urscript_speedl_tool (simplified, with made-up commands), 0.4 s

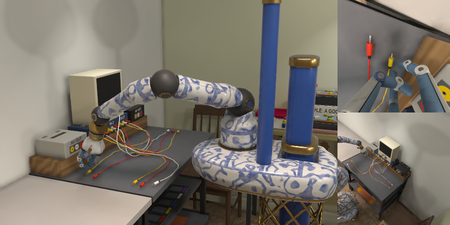R -344 578 1384, -30 93 23, -74 -38 56, 26, tips 0 28 103, 15 9 147, -15 8 147. Base. Camera 608, 0 25 97, 100 2 0

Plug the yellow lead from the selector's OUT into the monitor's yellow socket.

speedl(in_tool([-0.005, 0.014, -0.031, 0.15, 0.18, -0.52]), a=5)
rq_move(210)
set_thumb([0.000, 0.000, 0.000])
set_index([0.000, 0.000, 0.000])
set_middle([0.000, 0.000, 0.000])
set_base([0.000, 0.000, 0.000])
